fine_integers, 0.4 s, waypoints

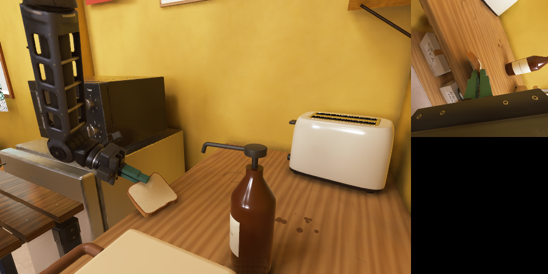R 420 391 59, 84 32 -44, 51 -18 84, 5. Camera 845 -32 362, -46 84 -30, 88 47 -2
42003,39147,5881,16575,16648,13324,450

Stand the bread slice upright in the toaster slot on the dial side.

42732,39135,7412,19541,15331,12259,0
